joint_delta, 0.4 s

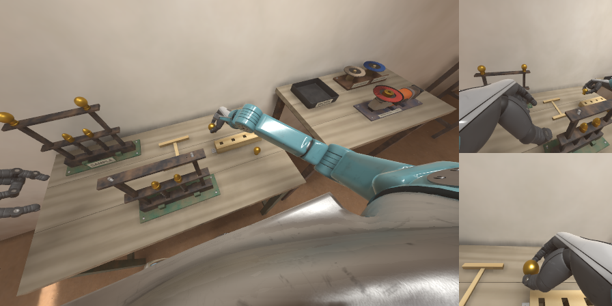R joints 35 30 -43 100 19 -56 81, 568 -115 149, 21 56 -80, 94 -35 0, 16, tips 15 24 124, 15 66 126, 7 44 63. L joints 51 108 -67 124 148 -24 -11, 376 332 308, 0 -71 -70, -100 0 0, 37, tips 15 -11 124, 15 -83 126, 6 -44 74. Torso joints 331. Base. Head -21 57. Camera 125 -25 633, 51 -19 -84, -35 -94 0

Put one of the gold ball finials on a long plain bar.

R532449465605494374511486t501512497i502488497m500500500 L500500500500500500500499t499500500i500500500m500500500 B500500500 E500500
